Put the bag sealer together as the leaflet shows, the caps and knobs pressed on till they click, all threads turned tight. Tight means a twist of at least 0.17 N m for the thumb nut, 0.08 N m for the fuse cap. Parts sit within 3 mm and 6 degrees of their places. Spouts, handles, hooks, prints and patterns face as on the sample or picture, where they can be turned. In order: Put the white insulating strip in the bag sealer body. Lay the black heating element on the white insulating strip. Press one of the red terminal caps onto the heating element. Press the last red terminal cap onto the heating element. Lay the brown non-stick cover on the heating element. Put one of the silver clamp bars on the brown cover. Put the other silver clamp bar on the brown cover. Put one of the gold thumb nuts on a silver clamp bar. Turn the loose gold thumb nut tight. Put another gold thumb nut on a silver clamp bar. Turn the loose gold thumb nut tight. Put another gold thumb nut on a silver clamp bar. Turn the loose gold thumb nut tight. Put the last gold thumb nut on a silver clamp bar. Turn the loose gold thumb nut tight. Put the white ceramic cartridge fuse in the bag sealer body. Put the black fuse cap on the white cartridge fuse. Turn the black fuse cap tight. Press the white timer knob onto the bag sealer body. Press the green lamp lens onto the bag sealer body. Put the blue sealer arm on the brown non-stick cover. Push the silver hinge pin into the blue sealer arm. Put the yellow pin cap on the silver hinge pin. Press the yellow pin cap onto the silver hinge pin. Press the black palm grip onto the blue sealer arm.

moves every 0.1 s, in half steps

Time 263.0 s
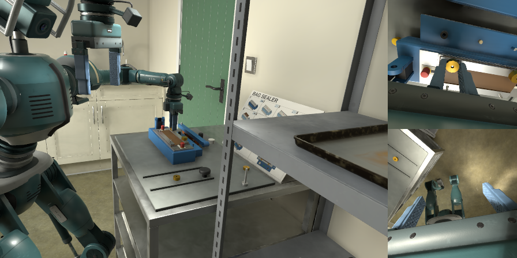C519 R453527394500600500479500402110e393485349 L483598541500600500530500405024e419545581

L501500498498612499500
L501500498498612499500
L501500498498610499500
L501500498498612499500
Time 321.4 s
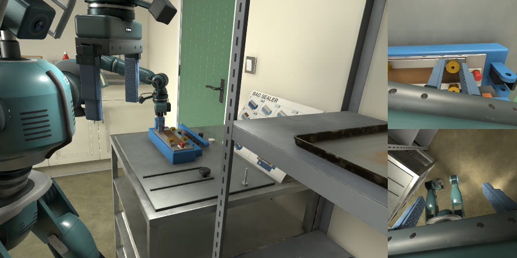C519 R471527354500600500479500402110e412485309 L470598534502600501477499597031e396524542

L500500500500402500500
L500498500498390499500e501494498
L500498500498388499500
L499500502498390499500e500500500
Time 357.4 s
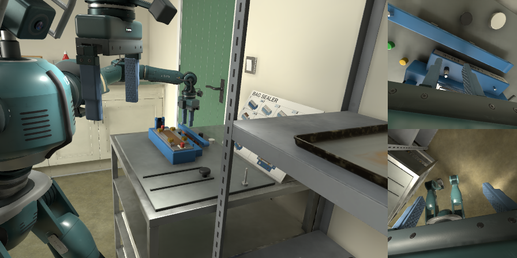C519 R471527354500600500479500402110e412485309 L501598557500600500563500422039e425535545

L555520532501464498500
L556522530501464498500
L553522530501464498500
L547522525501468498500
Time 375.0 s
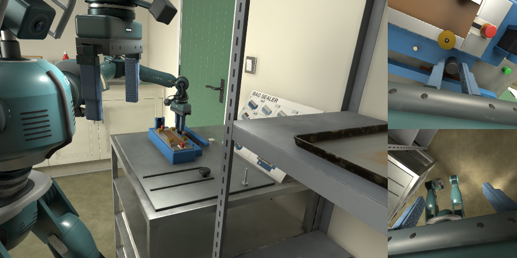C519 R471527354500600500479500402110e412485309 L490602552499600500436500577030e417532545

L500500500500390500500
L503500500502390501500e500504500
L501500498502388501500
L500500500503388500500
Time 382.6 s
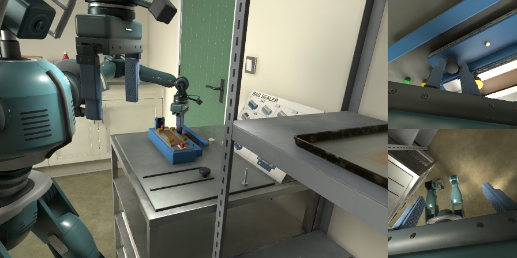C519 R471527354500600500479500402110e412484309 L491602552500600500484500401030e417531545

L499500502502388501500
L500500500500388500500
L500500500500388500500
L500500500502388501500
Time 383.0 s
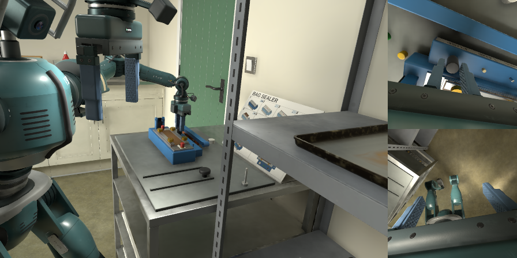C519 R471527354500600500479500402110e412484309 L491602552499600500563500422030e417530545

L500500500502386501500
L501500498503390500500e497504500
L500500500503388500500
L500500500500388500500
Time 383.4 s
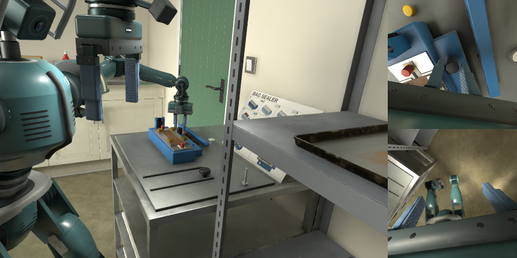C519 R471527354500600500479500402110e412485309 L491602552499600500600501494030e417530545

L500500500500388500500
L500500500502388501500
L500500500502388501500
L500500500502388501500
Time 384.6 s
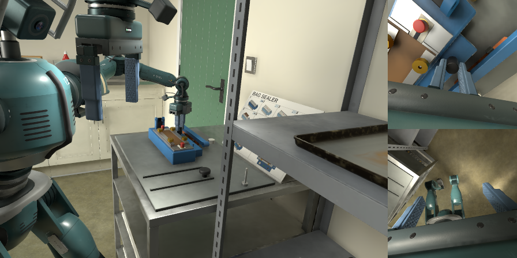C519 R471527354500600500479500402110e412485309 L491602552499600500568501573023e418529545

L501500498500596500500e499508502
L500500497497596500500
L498500499497596500500
L498500499497598500500
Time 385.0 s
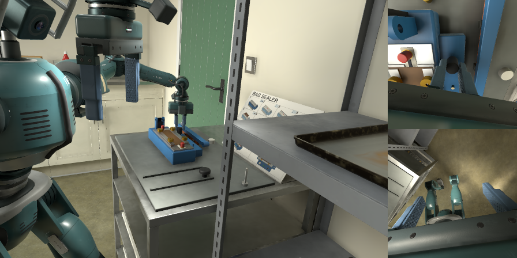C519 R471527354500600500479500402110e412485309 L491602552499600500599500510023e418530545

L498500499499598502500
L498500499499598502500
L498500499497598500500
L498500499497596500500
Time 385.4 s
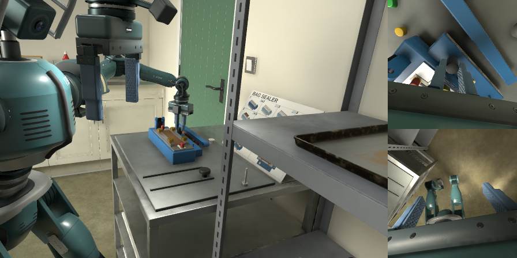C519 R472527354500600500479500402110e412485309 L491602552500600500581500442023e418530545

L498500499499594502500e499510502
L498500499499578502500
L498500499499556502500
L500500500500532500500
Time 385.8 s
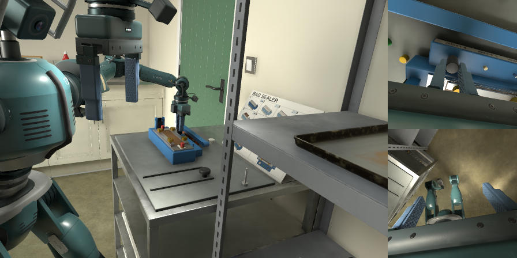C519 R471527354500600500479500402110e412485309 L491602552499600500543500410023e418531545

hold
hold
L500500500500500500510
L500500500500500500508
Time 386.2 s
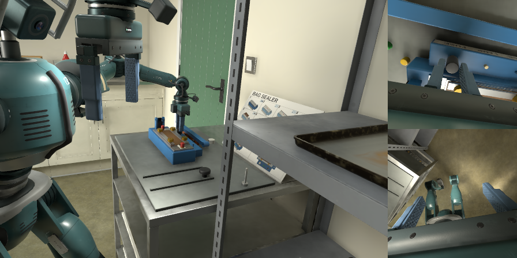C519 R471527354500600500479500402110e412485309 L491602552499600500541500409032e417531545

hold
hold
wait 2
L500488500
L500474500
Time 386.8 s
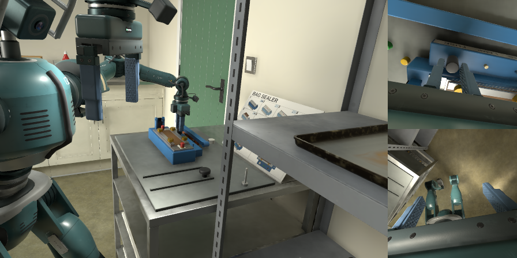C519 R471527354500600500479500402110e412485309 L491601552499600500541500409031e417531545

L501464498
L507462498500500500517
L530478502
L556500506
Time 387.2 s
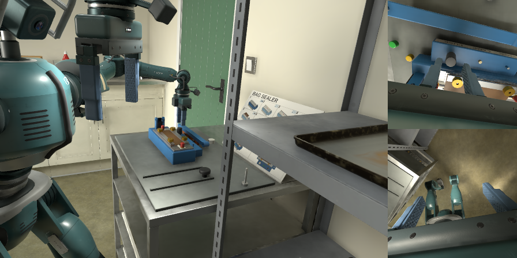C519 R471527354500600500479500402110e412485309 L493594552500600500541500409043e419532545

L580522506
L594532508
L600536507501502498500
L597538507
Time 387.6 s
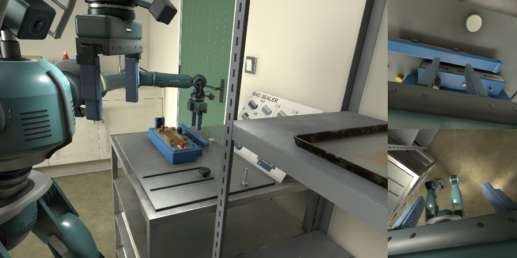C519 R471527354500600500479500402110e412485309 L512600553499600500541500409048e438545541

L593538506
L580536506501502498500
L556530503
L530524502
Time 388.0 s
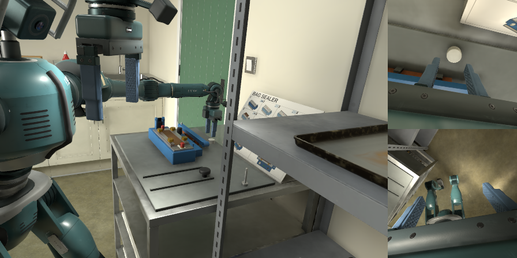C519 R472527354500600500479500402110e412485309 L528608554499600499540500408048e457553530

L511514502
hold
hold
hold
hold
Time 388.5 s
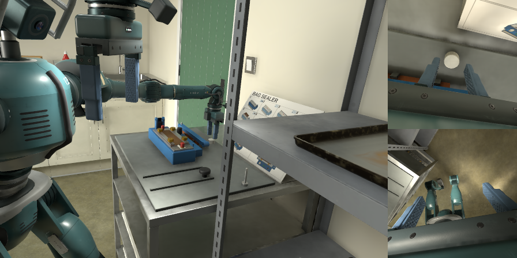C519 R471527354500600500479500402110e412485309 L530610554500600500540500408048e459554529

L499508502
L497516503
L499522502500498500500
L500526500
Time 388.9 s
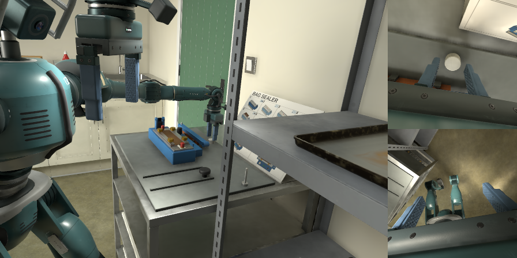C519 R471527354500600500479500402110e412485309 L529613554500600500541500409048e459555529

L500522500
L500514500
hold
hold
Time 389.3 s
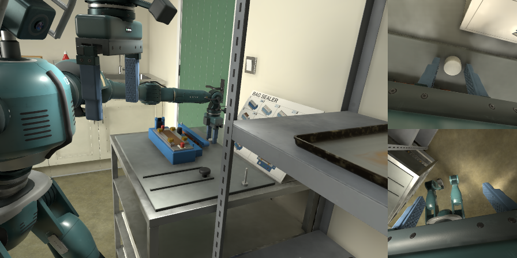C519 R471527354500600500479500402110e412485309 L529616554500600500541500409048e459556528

L500500500500500500460
L500500500500500500460
L500500500500500500460
L500500500500500500466
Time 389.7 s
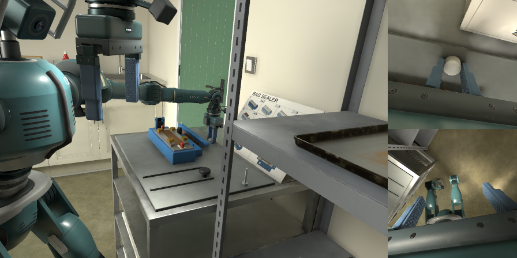C519 R471527354500600500479500402110e412485309 L529616554500600500541500409031e459556528

hold
hold
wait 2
L500488500
L500472500
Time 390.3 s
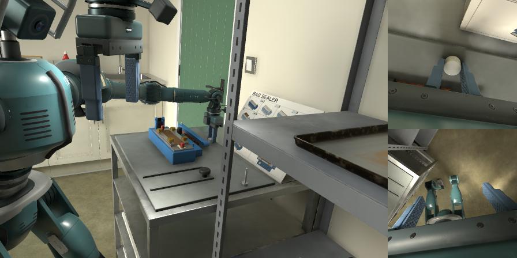C519 R471527354500600500479500402110e412485309 L529615554500600500541500409030e459556529

L498452499
L495440493
L481444470498502499500
L466456444498504499500
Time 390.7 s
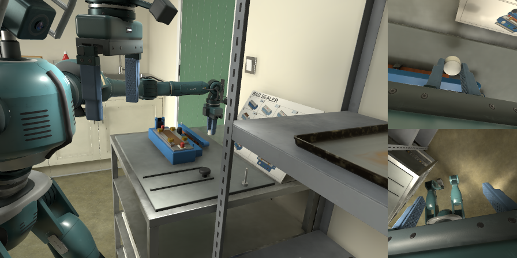C519 R472527354500600500479500402110e412485309 L527603550501600500540500408030e455552532

L452472427500506500500
L446484413499508502500
L442492408497508503500
L442498408499508502500
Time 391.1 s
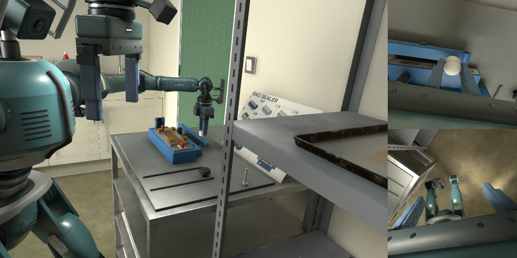C519 R471527354500600500479500402110e412485309 L515599532501600501535500406030e441547540

L449504416499506502500
L455508427499506502500
L470512450
L485514474497502500500
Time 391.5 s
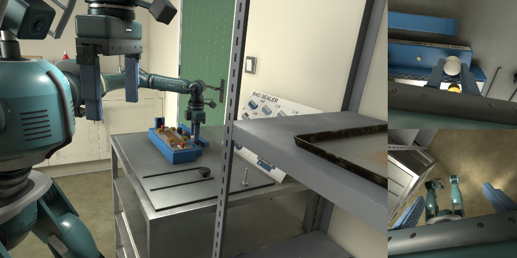C519 R471527354500600500479500402110e412485309 L507601518501600500531500405030e435543542

L495510490
hold
hold
L500500500
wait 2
L500504500
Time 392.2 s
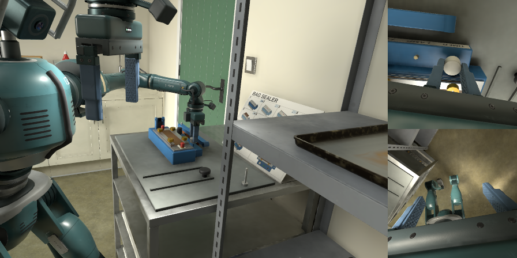C519 R471527354500600500479500402110e412485309 L507602518501600499531499405030e435543542

L498508499503502500500
L498510499
L501510498
L500510500
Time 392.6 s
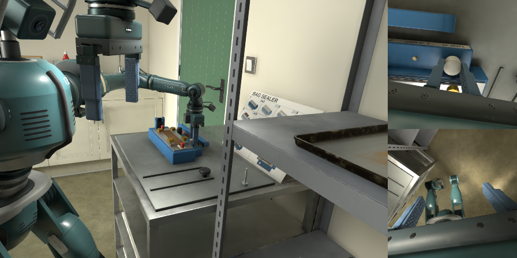C519 R471527354500600500479500402110e412485309 L507604517501600500530500405030e435544542

L500512500
L500516500
L500516500
L500510500
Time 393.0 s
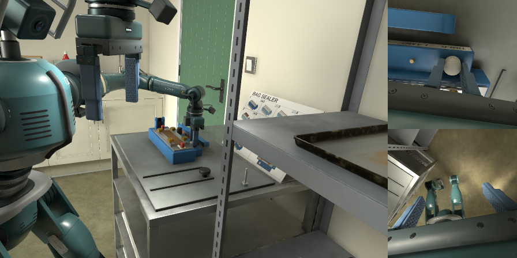C519 R471527354500600500479500402110e412485309 L507607517501600501530500405030e435544542

hold
hold
L500512500
L500520500
L500526500
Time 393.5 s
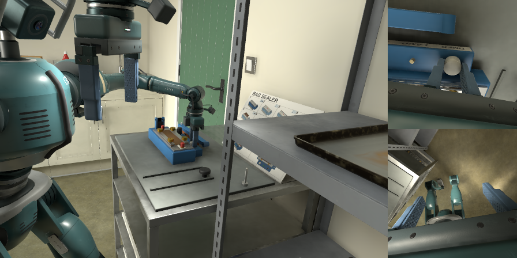C519 R471527353501600500479500402110e412485309 L507607517501600501530500405030e435544542

L500532500
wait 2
L500532500
hold
L500530500
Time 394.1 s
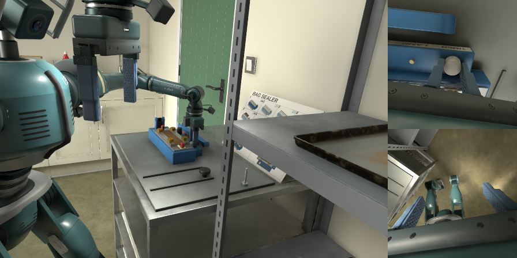C519 R471527353501600500479501402110e412485309 L507607518502600501530500405030e435544542

L500522500
L500512500
L500502500
L500496500
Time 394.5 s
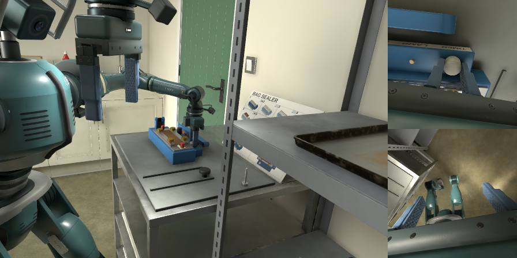C519 R471527354500600500479500402110e412485309 L507607518501600500530500405030e435544542

L500494500
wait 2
L501496498
L503498500500500500510
L503500500500500500509
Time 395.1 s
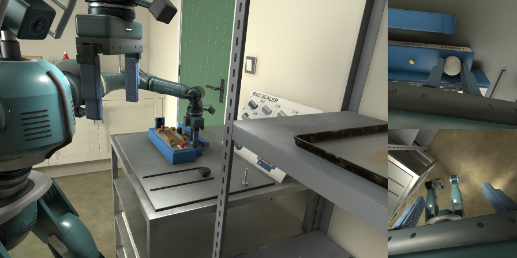C519 R471527354500600500479500402110e412485309 L507607518501600500530500405036e435544542

hold
hold
hold
hold
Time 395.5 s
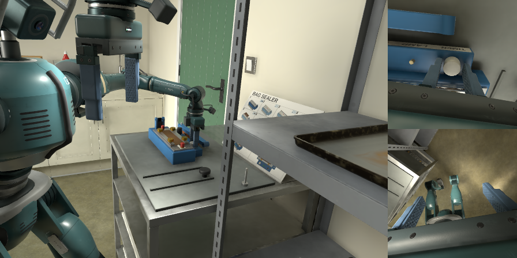C519 R471527354500600500479500402110e412485309 L507607518501600500530500405039e436544542

L498488499
L500474500
L500456503
L499446504
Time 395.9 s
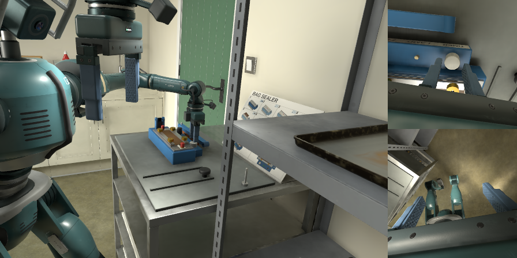C519 R471527354500600500479500402110e412485309 L507600518501600500530500405039e435543542

L490452518500502500500
L479468537500504500495
L466482563500504500500
L457490580499504502500e444466512
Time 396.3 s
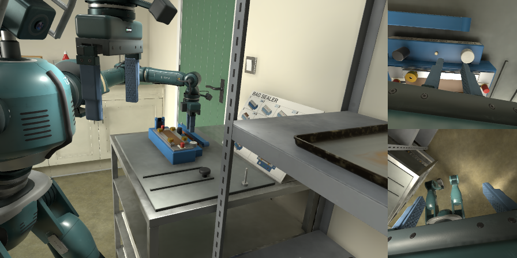C519 R471527354500600500479500402110e412485309 L502593528501600501528500404034e429538544

L452496588499506502500e442468508
L451502590500506500500e444462504
L451506590502506501500e449464501
L452506588502506501500e456474499
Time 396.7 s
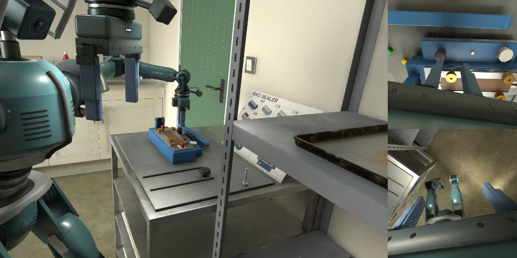C519 R471527354500600500479500402110e412485309 L491594547500600501523500403034e417530545

L454508590500506500500
L452510588500506500500
L452514588500506500500
L452518588502506501500
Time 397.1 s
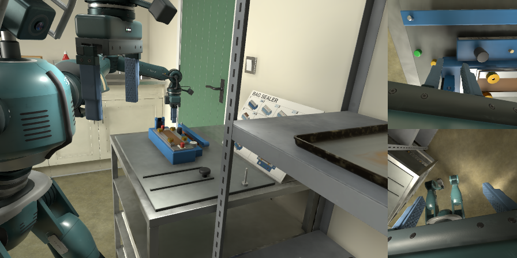C519 R471527354500600500479500402110e412485309 L481597567500600500519500402034e410527544

L454526587502506501500
L458534582501506498500
L465544568501504498500
L475552550502504501500
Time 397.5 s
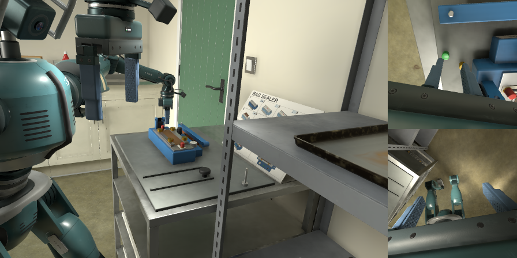C519 R471527354500600500479500402110e412485309 L472605583500600501515501401034e410527545

L486546528502502501500
L495532509
L500516500
hold
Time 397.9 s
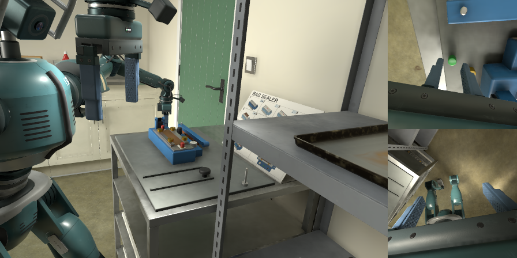C519 R471527354500600500479500402110e412485309 L471611585500600501515501401034e412529545

L500500500
hold
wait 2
L501506498
L501514498498500499500
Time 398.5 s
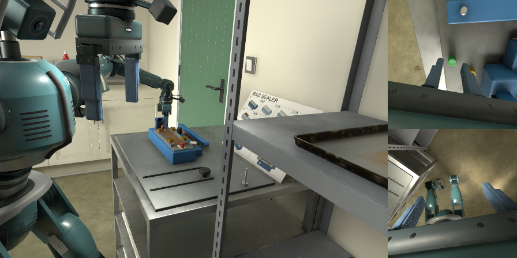C519 R471527354500600500479500402110e412485309 L471611585500600501515501401034e412530545

L500522500
L500524500
L500520500499500502500
L500512500
